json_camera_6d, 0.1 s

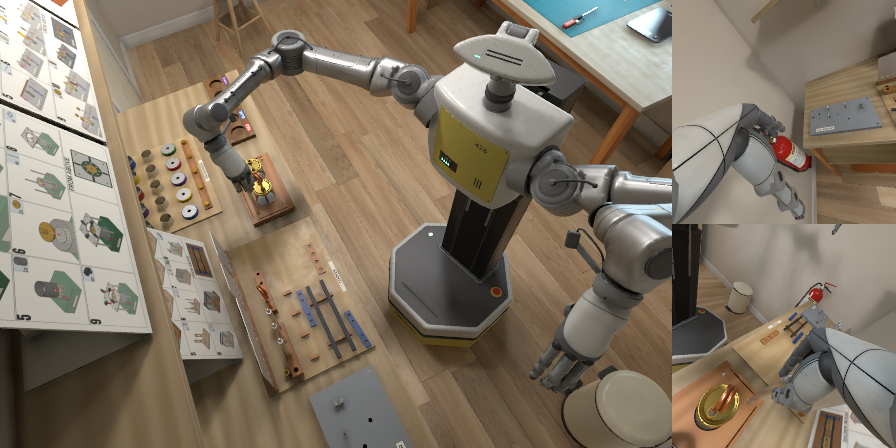R -271 -117 1301, 8 52 85, 64 63 -45, 8, tips 16 33 134, 17 68 136, 7 46 79, -11 43 71. L 378 212 743, 8 51 85, 58 -72 38, 104, tips 9 10 133, 25 -112 135, 6 -113 136, -11 -113 131. Base. Camera 2061, -8 -51 -85
{"right": {"position": [-0.271, -0.117, 1.301], "rotation": [0.767, -0.579, 0.275, 0.636, 0.631, -0.445], "gripper": 0.008, "thumb": [0.016, 0.033, 0.134], "index": [0.017, 0.068, 0.136], "middle": [0.007, 0.046, 0.079], "ring": [-0.011, 0.043, 0.071]}, "left": {"position": [0.378, 0.212, 0.743], "rotation": [-0.812, -0.461, 0.357, 0.577, -0.723, 0.380], "gripper": 0.104, "thumb": [0.009, 0.010, 0.133], "index": [0.025, -0.112, 0.135], "middle": [0.006, -0.113, 0.136], "ring": [-0.011, -0.113, 0.131]}, "base": [0.000, 0.000, 0.000]}

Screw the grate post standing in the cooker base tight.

{"right": {"position": [-0.272, -0.117, 1.301], "rotation": [0.778, -0.568, 0.267, 0.622, 0.641, -0.450], "gripper": 0.002, "thumb": [0.017, 0.037, 0.135], "index": [0.018, 0.062, 0.136], "middle": [0.007, 0.047, 0.080], "ring": [-0.011, 0.043, 0.070]}, "left": {"position": [0.377, 0.213, 0.743], "rotation": [-0.813, -0.461, 0.356, 0.577, -0.724, 0.378], "gripper": 0.104, "thumb": [0.009, 0.010, 0.134], "index": [0.025, -0.112, 0.135], "middle": [0.007, -0.112, 0.135], "ring": [-0.011, -0.113, 0.131]}, "base": [0.000, 0.000, 0.000]}
